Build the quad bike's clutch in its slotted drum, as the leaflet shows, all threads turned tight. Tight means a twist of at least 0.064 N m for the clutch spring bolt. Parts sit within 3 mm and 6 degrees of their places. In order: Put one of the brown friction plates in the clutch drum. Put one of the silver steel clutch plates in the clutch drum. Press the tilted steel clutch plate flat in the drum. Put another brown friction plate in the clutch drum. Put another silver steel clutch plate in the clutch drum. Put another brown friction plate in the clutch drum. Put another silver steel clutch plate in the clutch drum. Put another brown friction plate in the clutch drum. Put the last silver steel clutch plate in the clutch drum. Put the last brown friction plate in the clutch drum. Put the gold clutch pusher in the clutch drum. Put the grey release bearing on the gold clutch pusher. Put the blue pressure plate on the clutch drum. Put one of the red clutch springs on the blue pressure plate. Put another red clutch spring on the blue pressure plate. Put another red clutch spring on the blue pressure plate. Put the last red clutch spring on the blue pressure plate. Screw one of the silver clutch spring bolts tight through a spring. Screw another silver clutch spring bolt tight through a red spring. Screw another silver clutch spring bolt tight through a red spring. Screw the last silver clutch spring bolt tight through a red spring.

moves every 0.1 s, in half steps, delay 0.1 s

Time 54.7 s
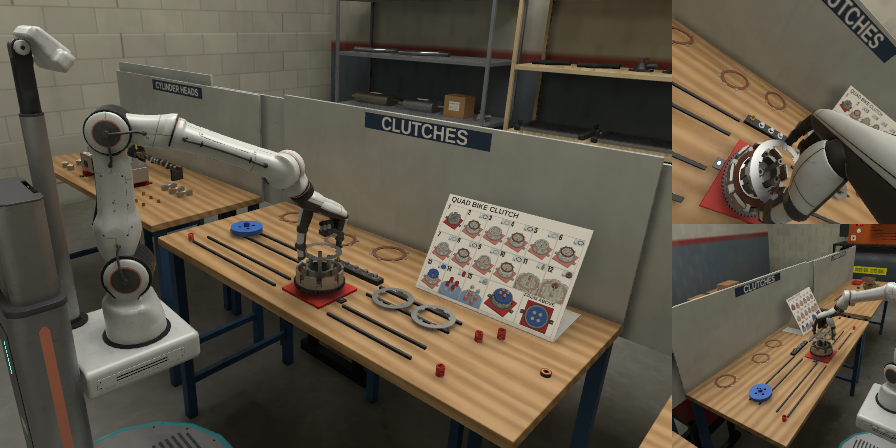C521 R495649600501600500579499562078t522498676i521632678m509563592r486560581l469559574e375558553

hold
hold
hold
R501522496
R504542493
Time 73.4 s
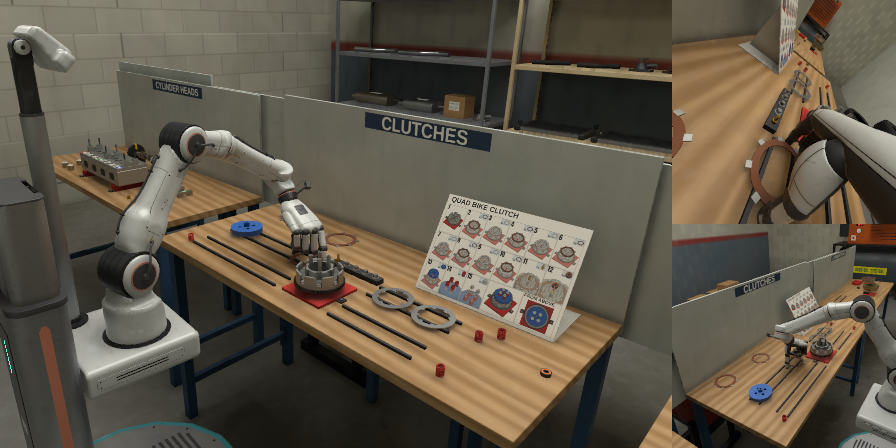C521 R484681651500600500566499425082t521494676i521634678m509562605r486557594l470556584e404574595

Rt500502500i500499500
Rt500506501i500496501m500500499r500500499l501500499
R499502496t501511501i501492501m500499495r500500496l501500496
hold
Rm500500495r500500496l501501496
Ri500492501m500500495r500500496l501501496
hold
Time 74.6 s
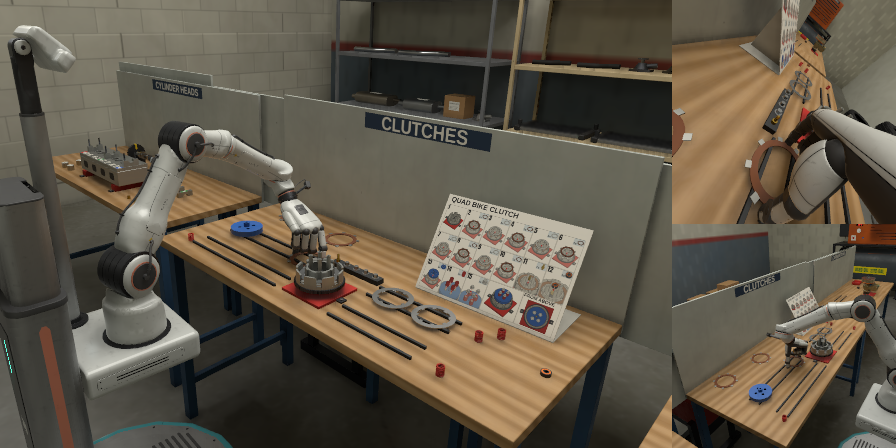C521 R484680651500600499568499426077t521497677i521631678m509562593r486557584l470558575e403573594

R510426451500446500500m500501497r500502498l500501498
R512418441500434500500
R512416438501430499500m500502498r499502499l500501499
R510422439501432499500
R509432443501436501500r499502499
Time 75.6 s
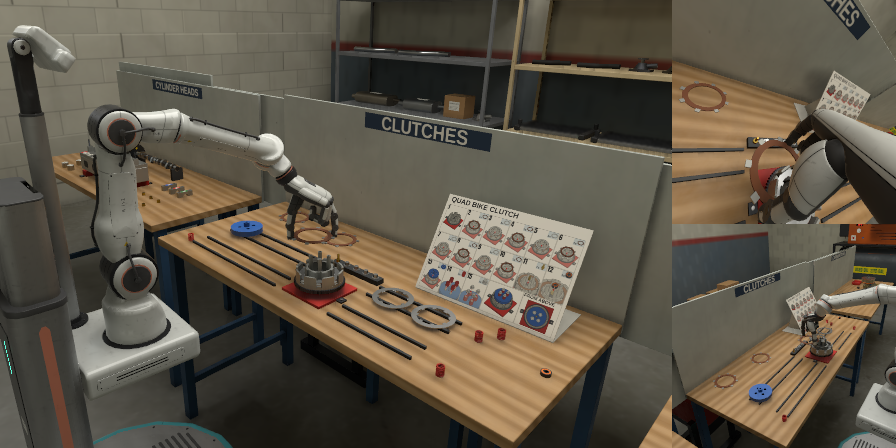C521 R489648625501600500598499522079t521497677i521631678m509564589r485561580l469560572e376558554

R506496469501464501500
R506498469501466501500
R506500469503466500500
R506504469503464500500
R506506469500464500500
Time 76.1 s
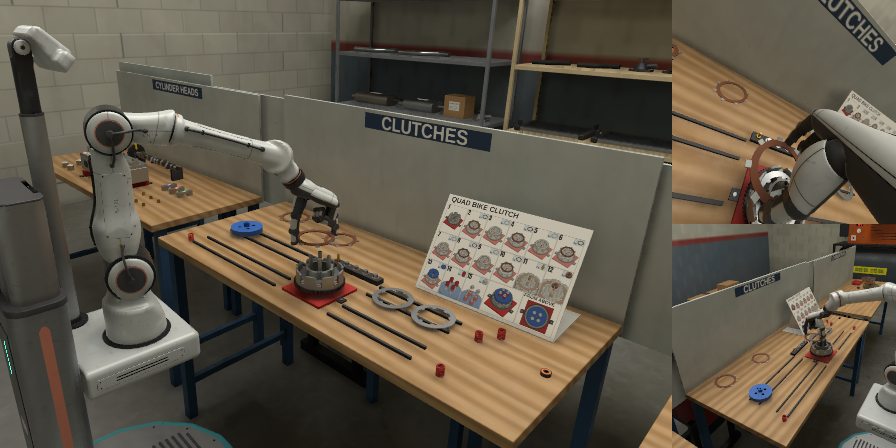C521 R491646616501600500584499554079t521497677i521631678m509564589r485561580l469560572e374558553

R506506469500464500500
R506508466501458501500
R507510462501454501500
R509510463501456501500
R507508465500460500500
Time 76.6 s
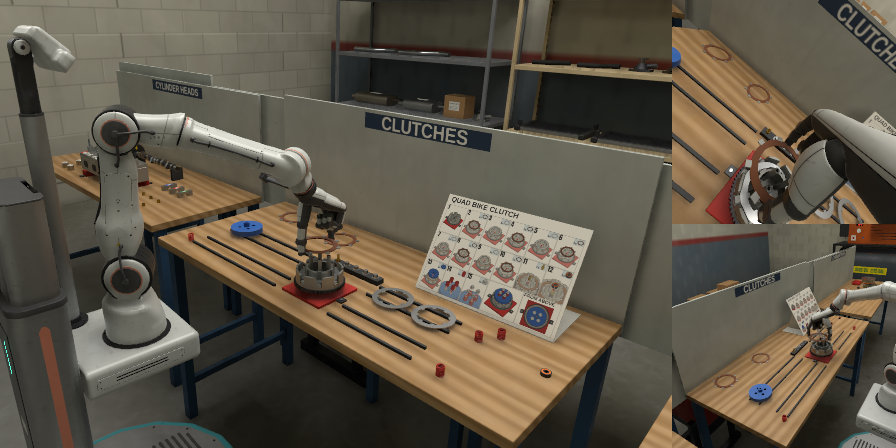C521 R493649607501600501558499581079t521497677i521631678m509564589r485561580l469560572e380558554

R504506473500470500500
R503504486500484503500
hold
hold
R497498500t499510501r500501499
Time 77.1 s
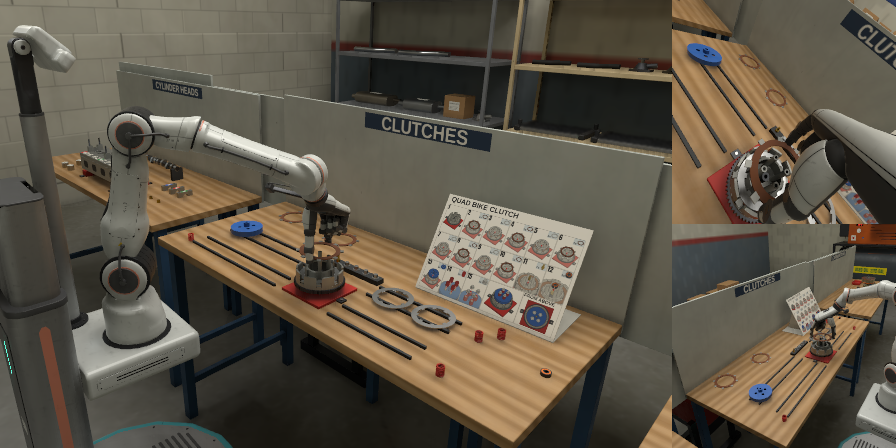C521 R495650602500600502538498592079t521497677i521631678m509564589r485561580l469560572e388559555

hold
hold
R497500500
hold
hold
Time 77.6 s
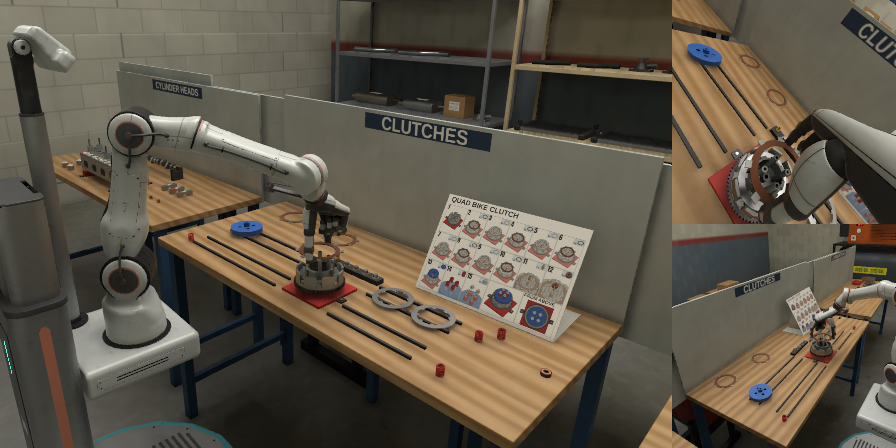C521 R494650602500600501538499592079t521497677i521631678m509564589r486561579l469560572e388559555

R500502500
R500520500499498499500
R500538500
R499540499500498500500
R499534499
R499524499
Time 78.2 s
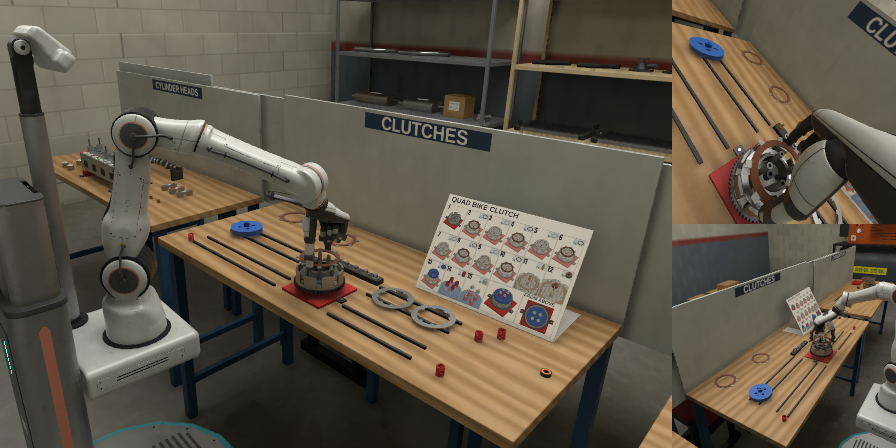C521 R495657602500600501537499593079t521497677i521631678m509564589r486561579l469560572e390559555

R499518499
R497510500
Rt500507501i500493501
R500498500t500502500i500498500
Rt500499500i500501500
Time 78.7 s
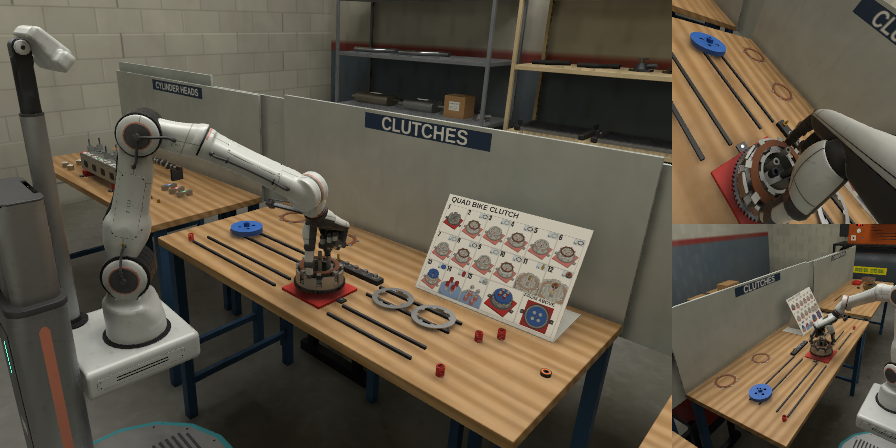C521 R494661602500600501537499593079t520497677i521631678m509564589r486561579l469560572e392560555

Rt500499500i500501500
Rt500498500i500502500
Rt500498500i500502500
Rt500495500i500507500m500499503r500499502l500499502
Rt500495500i500508500m500499508r500500505l500500504
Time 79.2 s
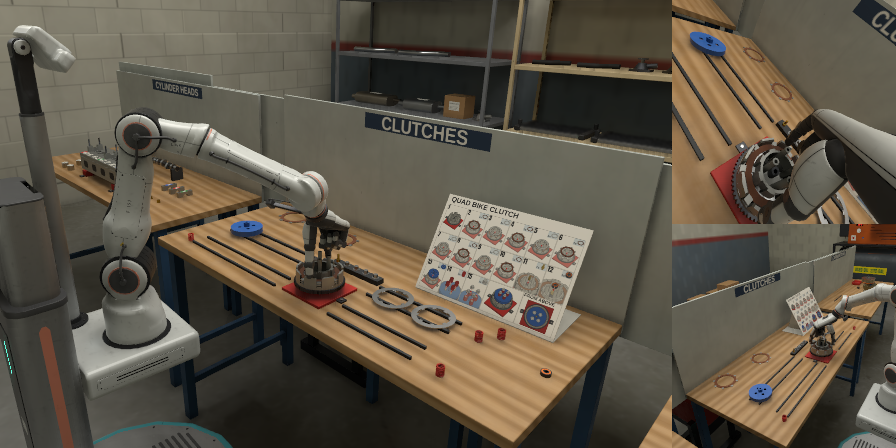C521 R495661602500600501537499593083t520495676i521634678m509564589r486561579l469560572e392560555

Rt501497500m500499508r500497508l500498505
Rt501500500m500500509r500499504l501497508
Rm500500508r500496506l501498505
Rm500499507r500498507
Rm500499505l501500502
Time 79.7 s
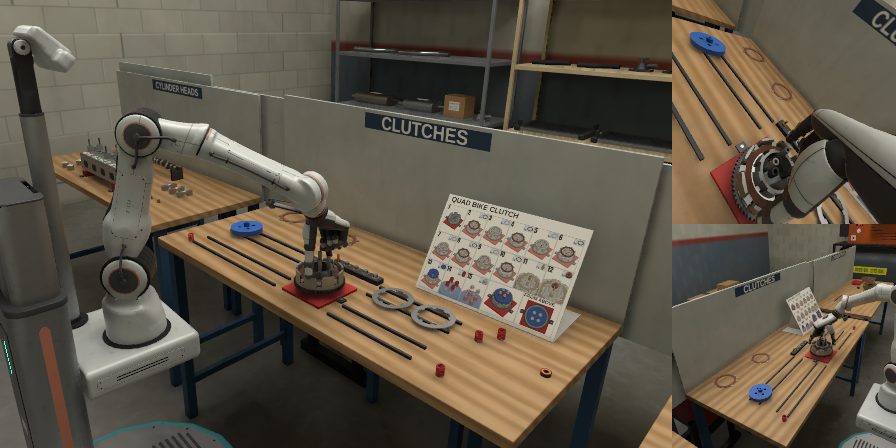C521 R495661602500600501537499593090t521491676i521642678m509563600r486558587l469557581e392560555

Rr500500503
Rr500500501l500500502
R499494499l500499502
R503474497
R517456494500504500500t500499500i500501500l501499501
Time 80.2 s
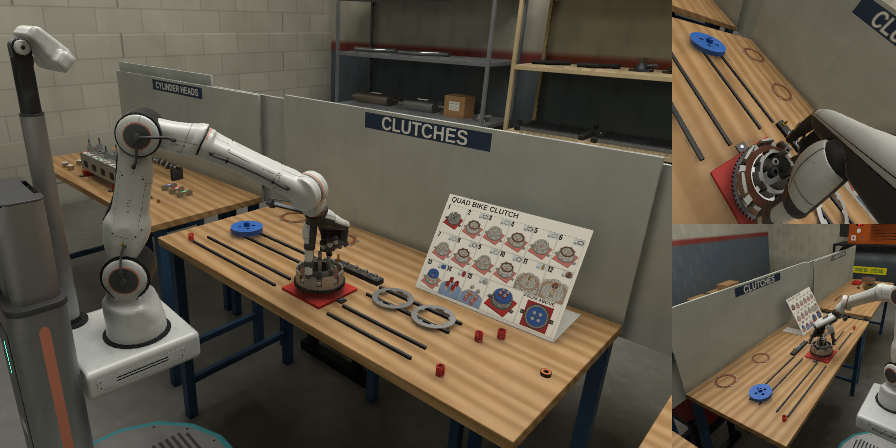C521 R495660602500600501537499593089t521491676i521642678m509562605r486557593l469556584e392560555

R552474485500514500500
R588506475500522500500
R608528470500526500500
R612532468501530499500
R611532467500530497500
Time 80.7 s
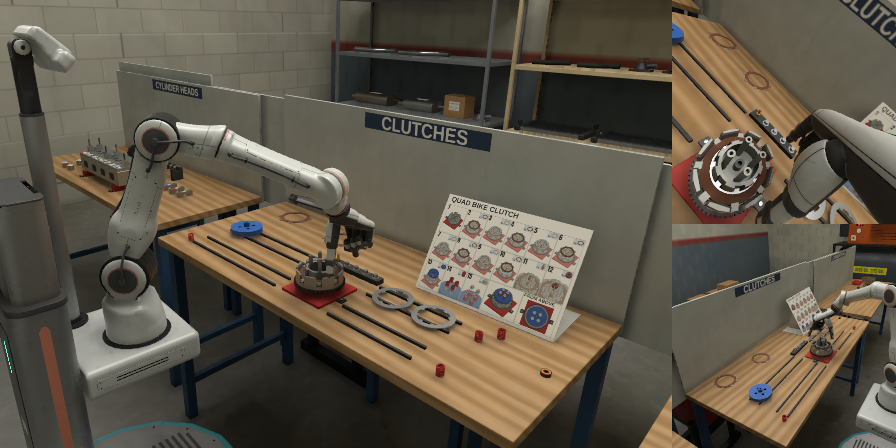C521 R515659596499600501553500585091t521490676i521643678m509562605r486557593l470556584e402562556

R611532467500528497500
R609532468500528497500
R598532471499526496500
R572532479500520494500
R544532488500512494500
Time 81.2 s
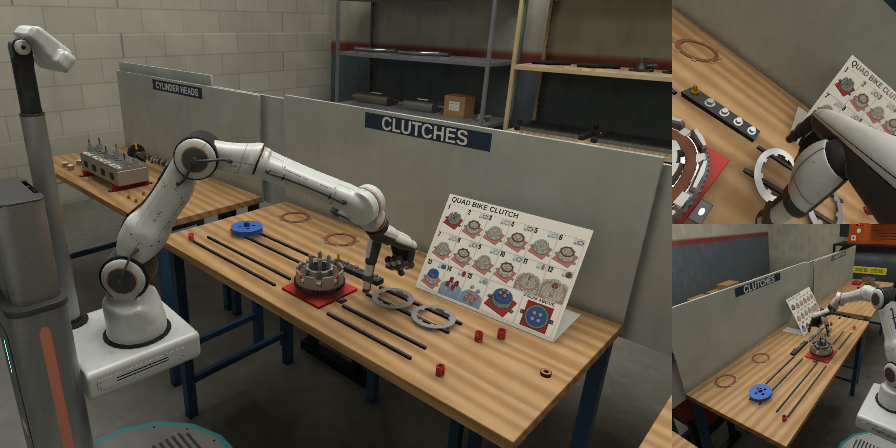C521 R541667589499600501571500571091t521490676i521643678m509562605r486557593l470556584e423572556

R517518494499506496500
R504506499
hold
R497498500
hold
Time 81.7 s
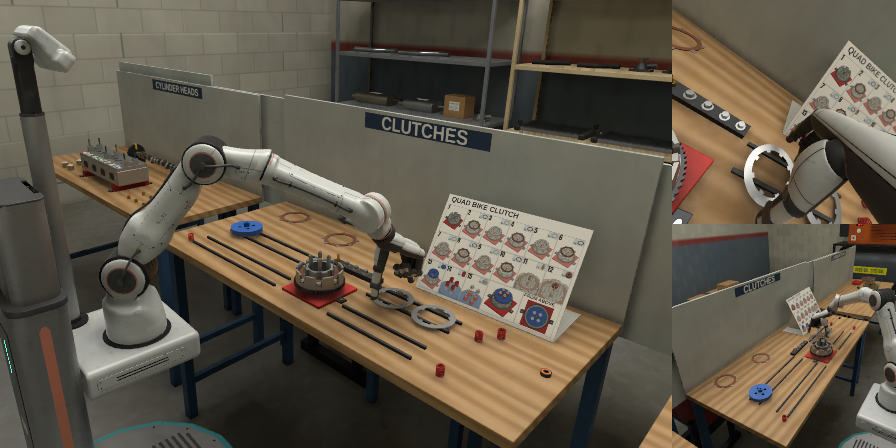C521 R548672587500600501575499566091t521490676i521643678m509562605r486557593l470556584e428576556

hold
hold
R497496500
hold
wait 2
R500518503
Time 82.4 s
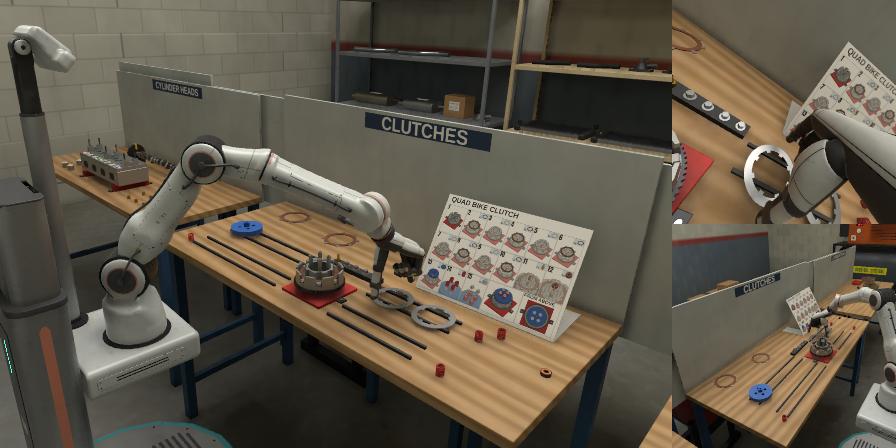C521 R547672587501600501575499566091t521490676i521643678m509562605r486557593l470556584e427575556

R501538504
R500544503
R497532500
R497518500
Rt500504500i500497500
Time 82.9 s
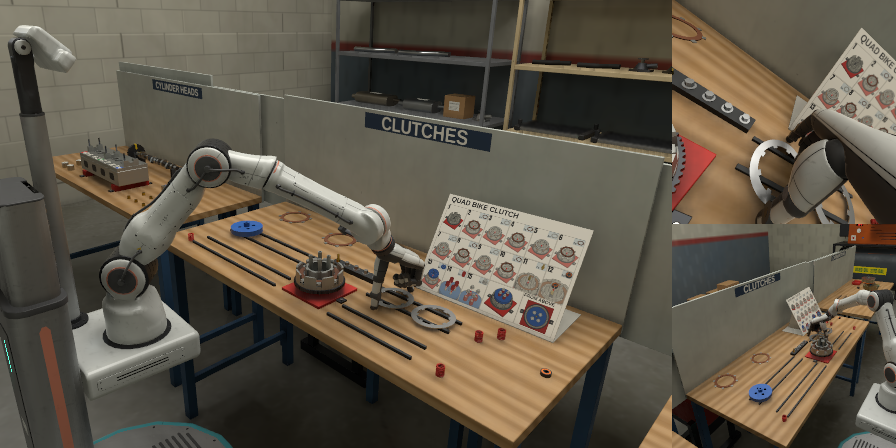C521 R548680588500600501575499566091t521490676i521643678m509562605r486557593l470556584e430577556

Rt500507500i500495500
hold
Rt500507501i500495500
Rt500508500i500494500
hold
Rt500507500i500494500
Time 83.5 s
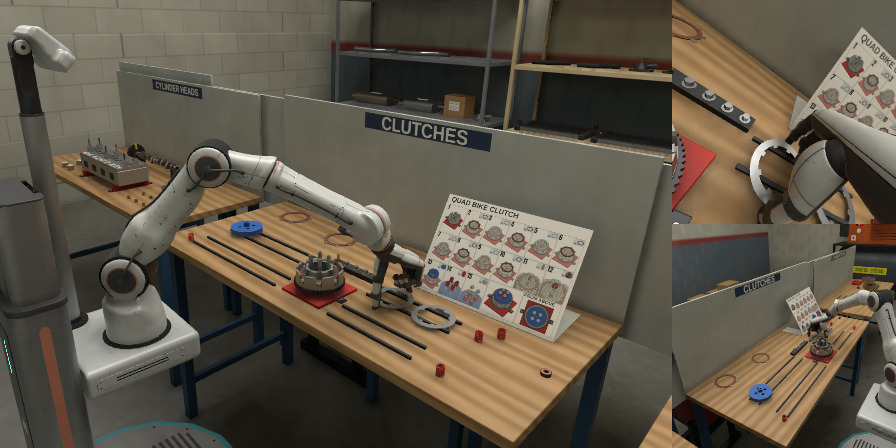C521 R548680588501600501575499566080t521497676i521636678m509562605r486557593l470556584e430578556

Rt500504501i500493501
Rt500506501i500496501
Rt500510501i501493501m500500497r500501497l500500498
Rt500511501i501493501m500499495r500500496l501501496
Rr500500496
Rm500500495r500500496l501501496
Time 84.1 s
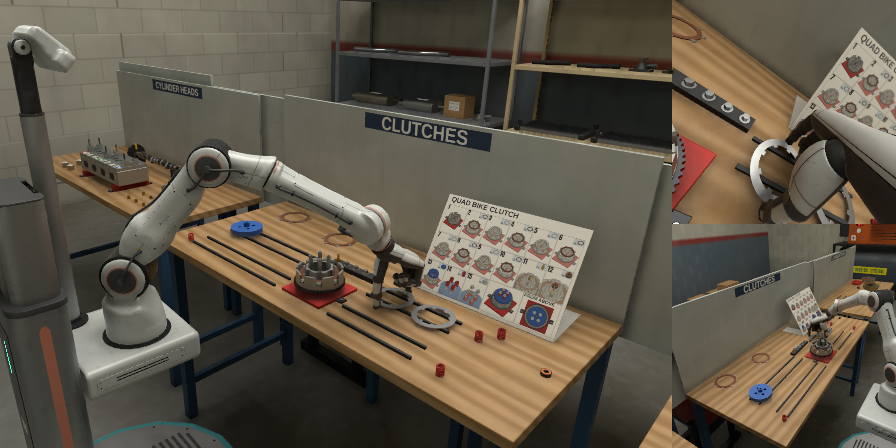C521 R548680588501600501575499566077t521499676i521634678m509561602r486557590l470556581e430578556

Rm500500495r500500496l501501497
Rr500501496l500501497
R496498501m500500496r500501496l500501497
R486480503501498499500
R470454507t501509501m500501497r500501497l500501497
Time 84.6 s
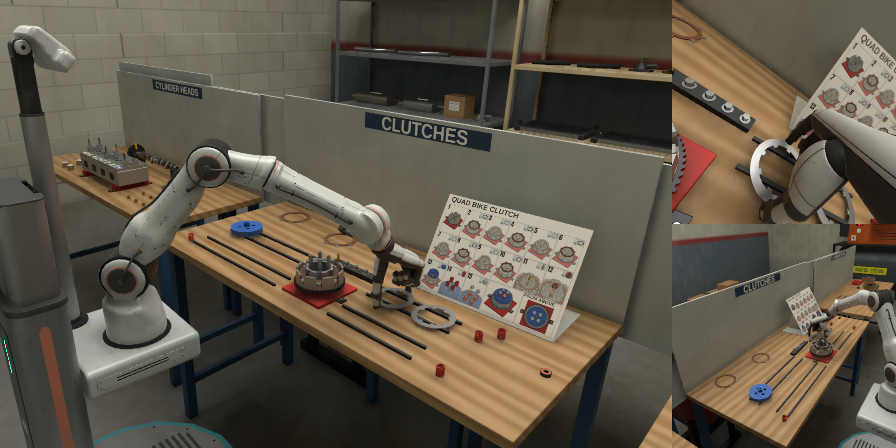C521 R547680588500600501575499567076t521500676i521634678m509561595r486558584l470558576e430577556

R443428514501494499500
R418416522500492500500i500492501m500502498r499502498
R406410525499490501500
R399408526499488501500
R398410525500490503500
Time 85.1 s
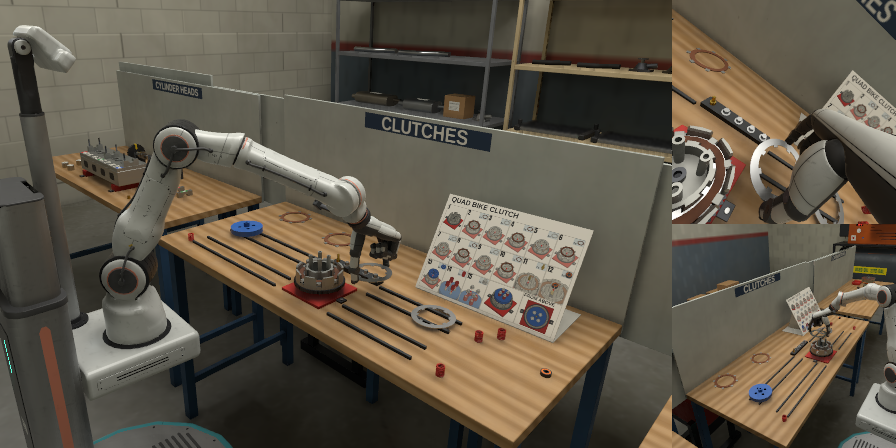C521 R531662592502600501571498571077t521500676i521634678m509563592r486559582l469559574e412566556

R395418528500490503500
R388446529499488504500
R385482529499486504500
R409512522501488504500
R442528515
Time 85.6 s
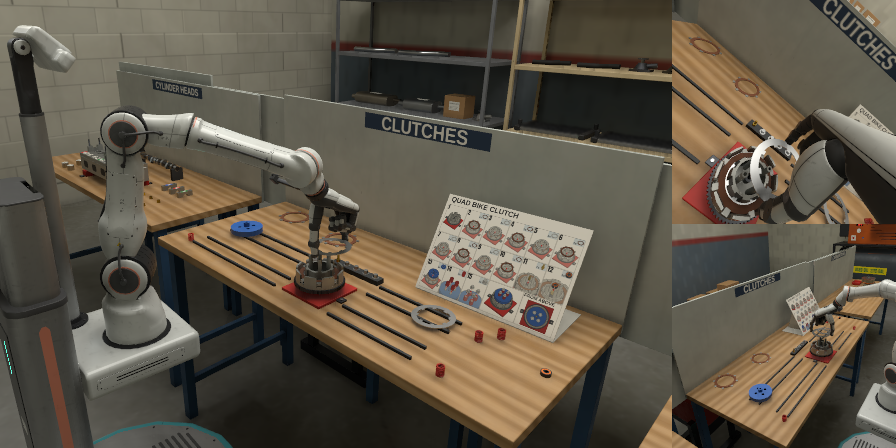C521 R500646601503600501562497578077t521500676i521634678m509563592r486559582l469559574e384559555

R473522507
R490508501500498503500
hold
hold
hold
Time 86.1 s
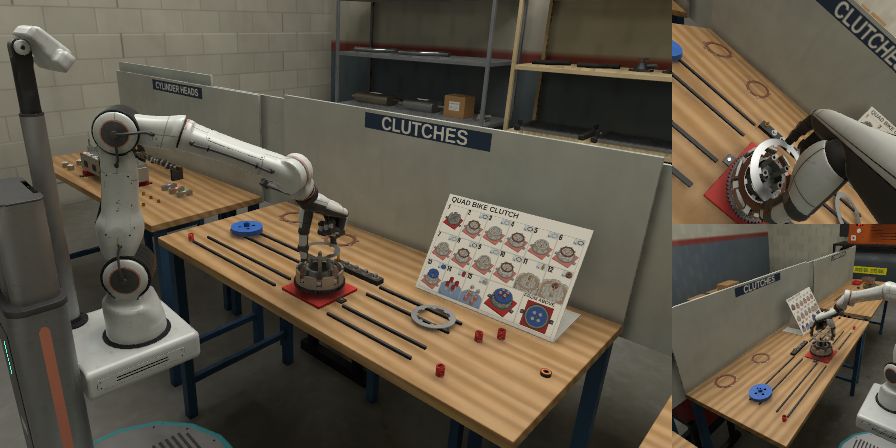C521 R494650602501600502561498579077t521500676i521634678m509563592r486559582l469559574e380558554

R500498500499500501500
R500510497
R501532496500498500500
R501542496
R500538497
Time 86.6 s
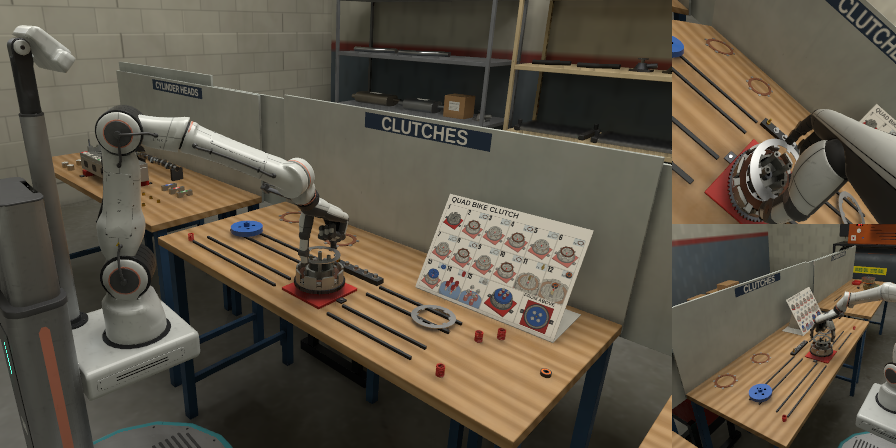C521 R495655601500600501560499580077t521500676i521634678m509563592r486559582l469559574e381558554

R499528499
R499522499
R497514500
hold
Rt500504501i500496501
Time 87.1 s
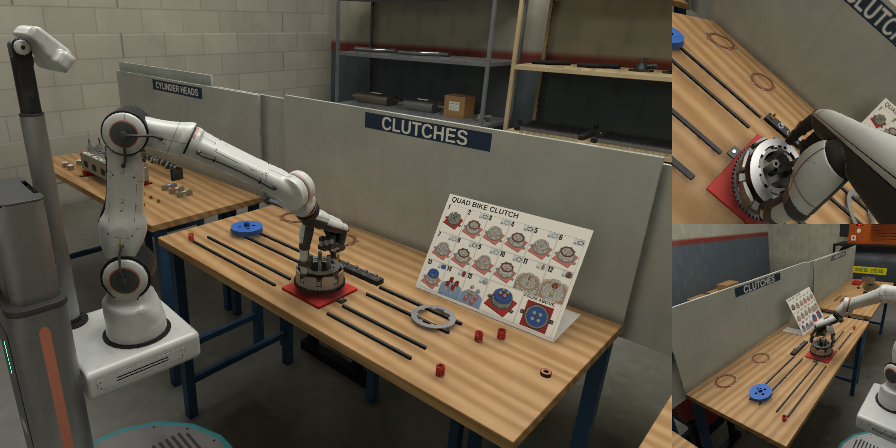C521 R495662601500600501560499580077t521500676i521634678m509563592r486559582l469559574e384559555

Rt501500500i500500501
Rt500499500i500501500
Rt500498500i500501500
Rt500497500i500502500
Rt500497500i500503500
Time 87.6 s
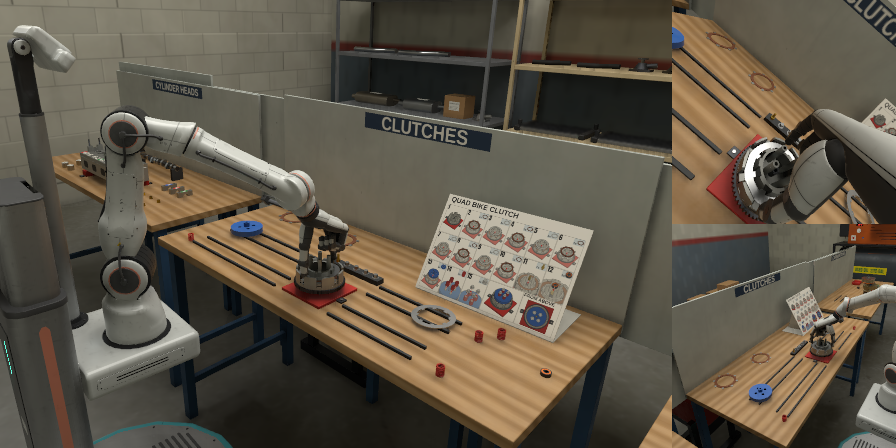C521 R495661601501600501560499580079t522499676i521635678m509563592r486559582l469559574e384559555

Rt500492500i500507500m500499505r500499503l500499502
Ri500505500m500499508r500500505
Rt500496500m500499510r500499505l501496505
Rm500499508l501497505
Rm500500505r500500503l501499503
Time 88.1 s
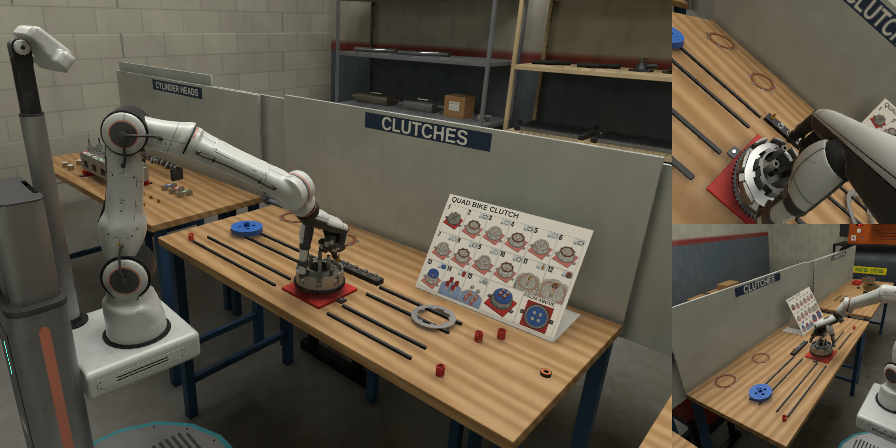C521 R495661601501600501560499580090t522490677i521642678m509562601r486558587l469556578e384559555

Rm500500503r500500503l501500502
Rr500500503l501500503
Rr500500503
Rr500500503l500500503
hold
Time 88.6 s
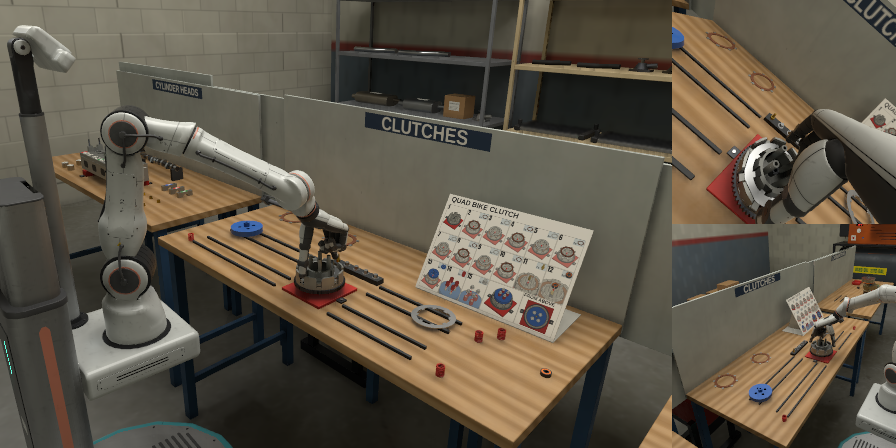C521 R495661601501600501560499580090t522491677i521642678m509562605r486558592l470555583e384559555

R500500500r500499502
R501502499
Rr500499501
hold
hold
R500480500
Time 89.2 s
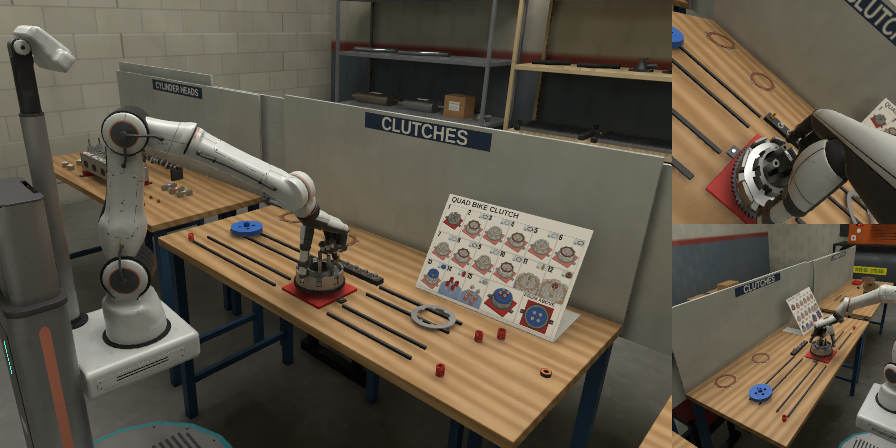C521 R495662601501600501560499580090t522491677i521642678m509562605r486557594l469555584e385559555

R499462504t500503500i501498500
R491454523t500509500i501493500
R484458547500502500500t500512500i500491499
R480466568500506500500t500511500i500494499
R477476579500506500500t500511500i500493499
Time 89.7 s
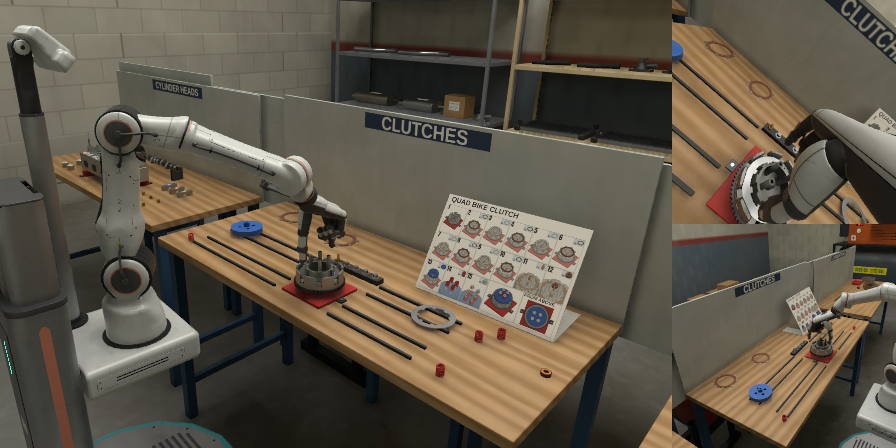C521 R493652608501600501561498579074t522501677i522632678m509562605r486557594l469555584e381558554

R474480585500506500500t500512500i500489500
R475480583500506500500t500511500i500489500
R475482583500506500500t500510500i500489500
R474488585501506499500t500509496i500489495
R474492585501506499500t500509490i500489490
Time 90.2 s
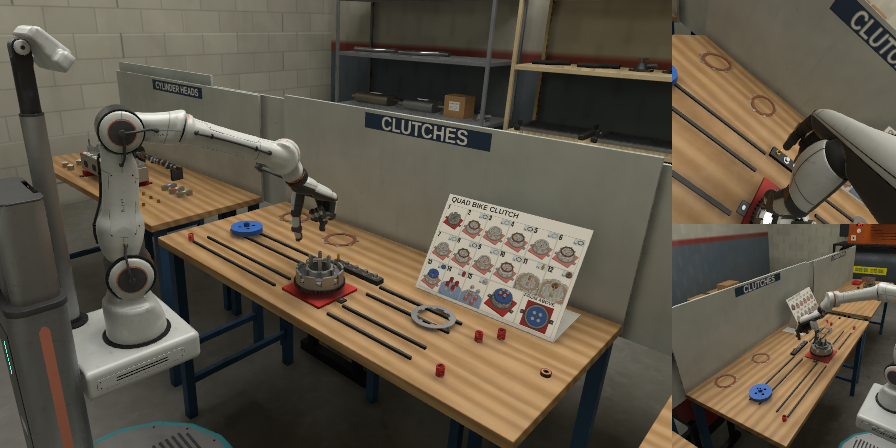C521 R486647632501600500566500575051t522517677i522617678m509562605r486557594l469555584e379558555

R474496585503506500500t500510484i501488482
R474502585503506500500t500506486i502488483
R475506583503506500500t500503491i502489489
R475514583500506500500t502507493i501496496
R475518583500506500500t501506495i500497499
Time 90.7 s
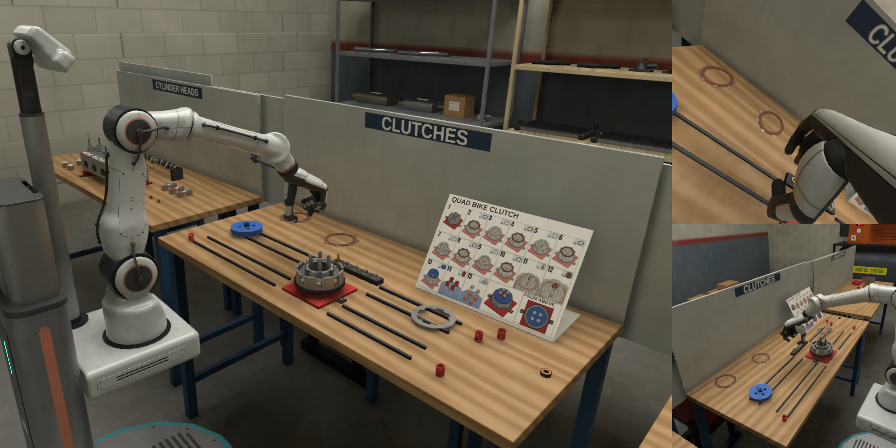C521 R479648656501600500570500571029t522530659i524597657m509562605r486557594l469555584e384559561

R475522583503506500500t501505497i500497500
R475524580503506500500t500501499
R475524580501506499500
R475524580501506499500t501504500
R477524582503506500500t501503499i501497499m500500499r500500499
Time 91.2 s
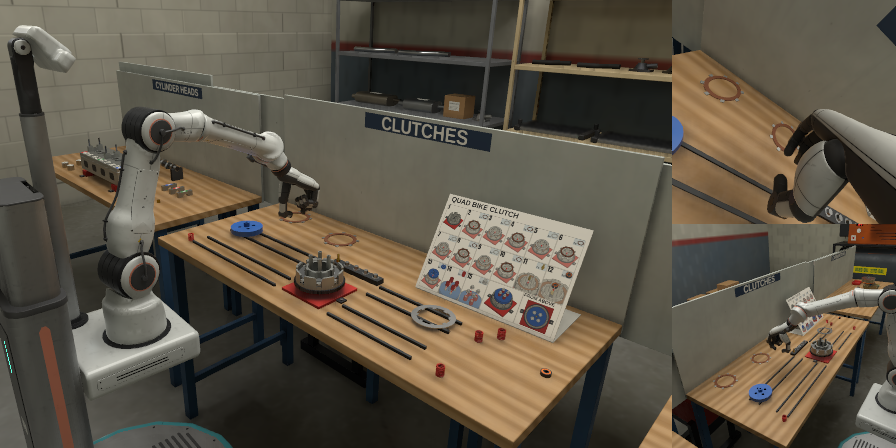C521 R473655679500600499574500567021t523535655i524594657m509562605r486557594l469555584e390562572

R477524579503504500500t501502500i500499500m499500500r500500501
R475526580501506499500t500501499i500498499r500500499
R477526579501506499500t500501500i500501500m500500501r500500501
R477524579503506500500i500501500
R475524580503506500500
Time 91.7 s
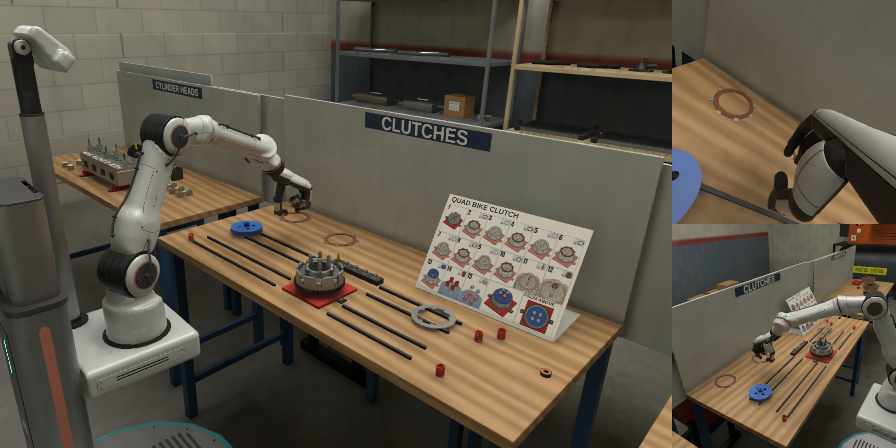C521 R466662702500600499578501563017t524539654i525593656m509562605r486557594l469555584e395568588

R477524579501506499500
R477524582501506499500
R477524582
R477524579503504500500
R477524579503506500500
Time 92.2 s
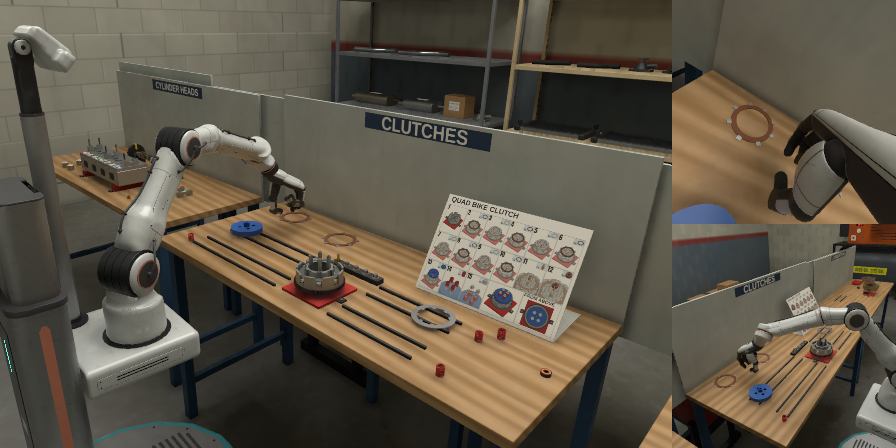C521 R459669725500600499581501559017t524539654i524594656m509562605r486557594l469555584e397580607

R477524579501506499500
R480520571501506499500
R483516559
R487512544503502500500
R490508530503502500500
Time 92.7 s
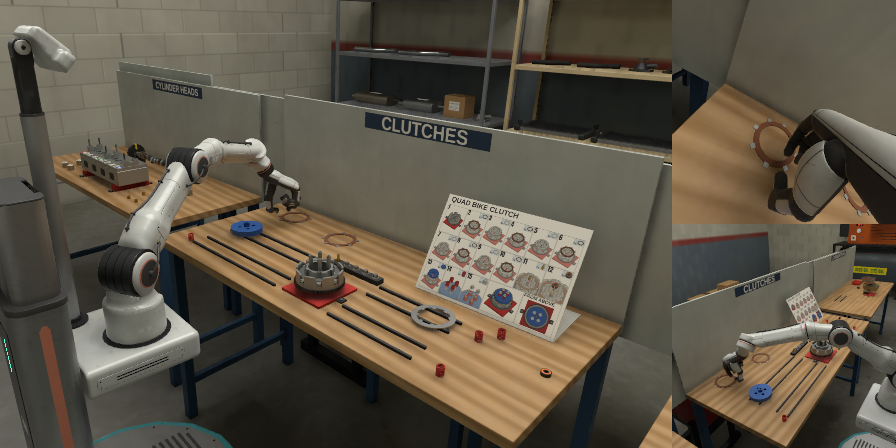C521 R454676744500600499584501554017t524539654i524594656m509562605r486557594l469555584e398597623

R496502516
R500498503
hold
hold
hold
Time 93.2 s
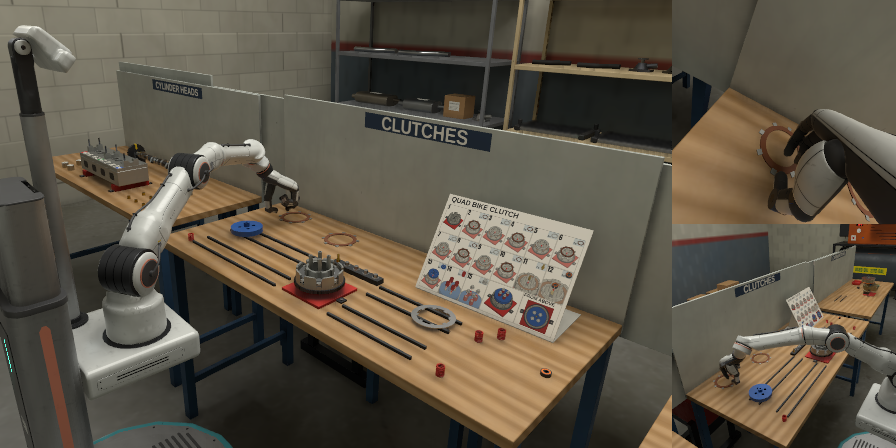C521 R453677748500600500584500554017t524539654i524594656m509562605r486557594l469555584e398603627

hold
R501496496
hold
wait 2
R501518499
R503536497
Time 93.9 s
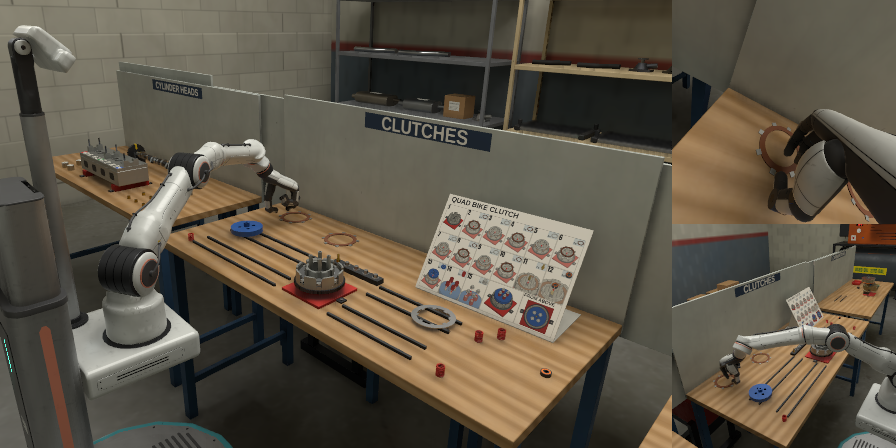C521 R453677748500600500584500554017t524539654i524594656m509562605r486557594l469555584e398602626

R503544497
R501530499
R500516497
R500504497t500503500i500498500
Rt500505500i500496500
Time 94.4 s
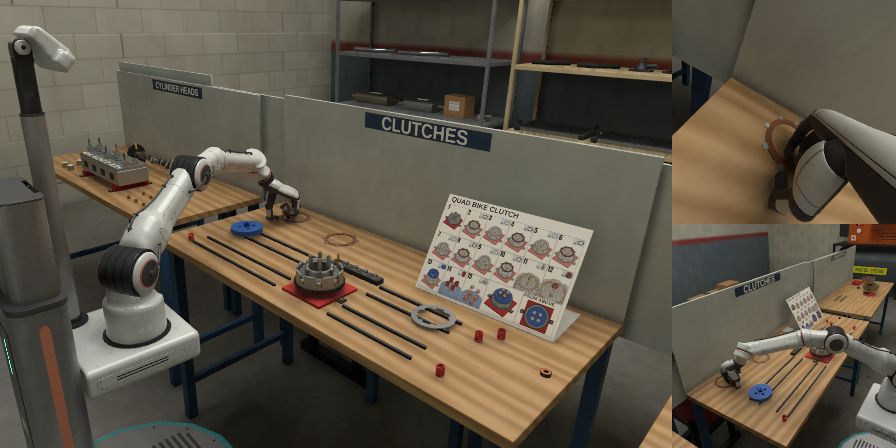C521 R454685748500600500584500554017t524539654i525594656m509562605r486557594l469555584e398604628

hold
Ri500496500
Rt500502501i500496501
Ri500496501
Rt500502500i500496501
